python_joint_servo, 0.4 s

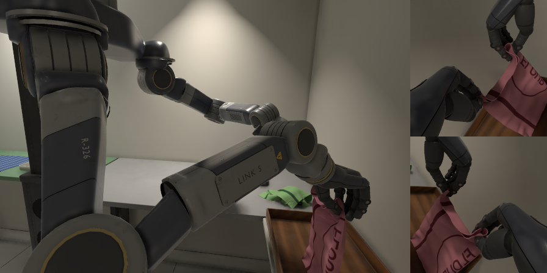R joints 46 50 -77 98 41 -52 12, 566 -83 1015, 24 15 -96, 81 51 29, 0, tips 12 49 120, 20 58 126, 4 58 126, -13 50 122, -27 52 109. L joints 41 66 -91 95 41 -42 32, 568 45 1015, 24 -16 -96, -80 53 -29, 0, tips 14 -51 120, 17 -59 126, 4 -50 122, -13 -51 121, -28 -52 109. Torso joints 667. Base. Camera 345 -550 1259, -12 97 -21, 99 13 2
right.servo_j([0.802, 0.871, -1.339, 1.707, 0.709, -0.908, 0.206])
right.gripper.move(0.000)
right.move_thumb(0.012, 0.049, 0.120)
right.move_index(0.020, 0.058, 0.126)
right.move_middle(0.004, 0.058, 0.126)
right.move_ring(-0.013, 0.050, 0.122)
right.move_little(-0.027, 0.052, 0.109)
left.servo_j([0.716, 1.158, -1.590, 1.666, 0.716, -0.735, 0.561])
left.gripper.move(0.000)
left.move_thumb(0.014, -0.051, 0.120)
left.move_index(0.017, -0.059, 0.126)
left.move_middle(0.004, -0.050, 0.122)
left.move_ring(-0.013, -0.051, 0.121)
left.move_little(-0.028, -0.052, 0.109)
torso.move(0.667)
base.move(0.000, 0.000, 0.000)

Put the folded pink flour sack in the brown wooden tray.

right.servo_j([0.757, 0.895, -1.314, 1.621, 0.746, -0.864, 0.168])
right.move_thumb(0.020, 0.073, 0.106)
right.move_index(0.020, 0.036, 0.116)
right.move_middle(0.005, 0.046, 0.120)
left.servo_j([0.681, 1.167, -1.579, 1.582, 0.755, -0.687, 0.517])
left.move_thumb(0.020, -0.073, 0.106)
left.move_index(0.020, -0.036, 0.116)
left.move_middle(0.005, -0.047, 0.120)
base.move(0.000, 0.000, -0.001)
